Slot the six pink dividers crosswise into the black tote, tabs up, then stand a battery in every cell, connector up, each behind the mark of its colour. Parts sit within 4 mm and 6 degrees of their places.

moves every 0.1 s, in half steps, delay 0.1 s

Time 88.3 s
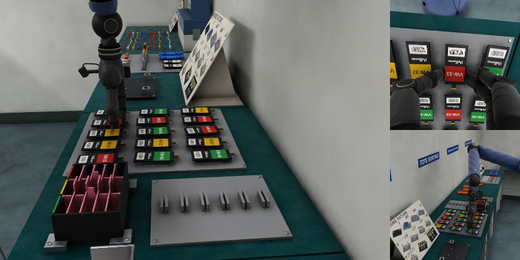C523 R440601500500600501491499600049t500463676i515534678m485534678e465467405

Ri500495500m500494500
R497502501t500501500m500499500
Rt500504498i500496498m500497499
Rt500507498i500492498m500494498
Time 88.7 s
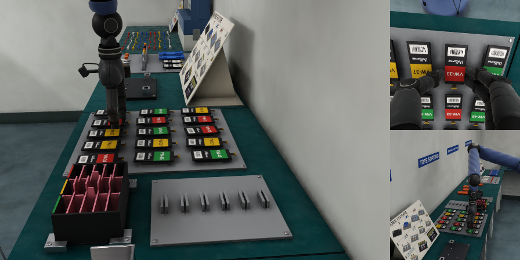C523 R440601500500600501491499600042t500466676i515531678m485531678e465467406

Rt500511497i500491498m500492498
Rm500493498
R501480498
R506444494t500510498m500494499
R524428474
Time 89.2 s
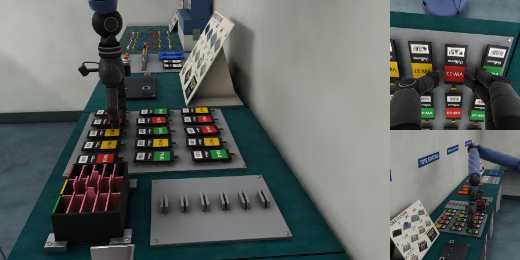C523 R441598499500600501491499600041t500467676i515530678m485530678e465466405

R548448447e488470418
R568478424e491488402
R579494417e492502400
R579498417e491506404
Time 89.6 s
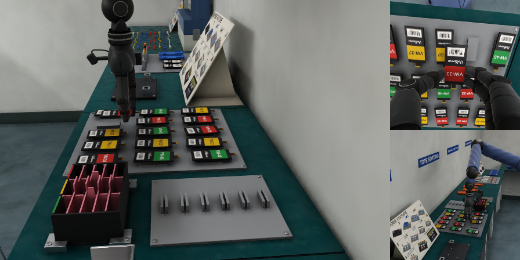C523 R452590487500600502491498600041t500467676i515530678m485531678e462460389

R577500416e488508411
R576498418e486508417
R577498416e485510421
R579496417e483508427
